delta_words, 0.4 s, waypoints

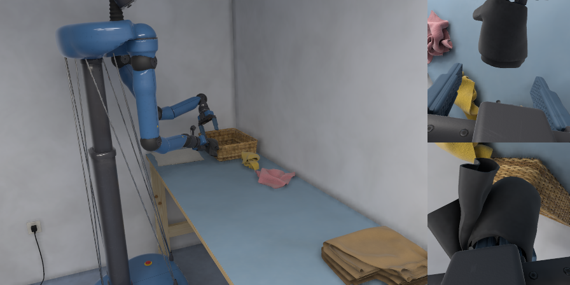R -51 624 2138, 61 35 71, -74 57 36, 8. L -50 563 2208, 21 80 -57, -77 49 41, 94. Base. Camera 788, -1 28 96, 100 5 0

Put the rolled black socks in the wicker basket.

R tipaway 0 close 8 L right 5 down 39 near 37 cw 1 B500500500
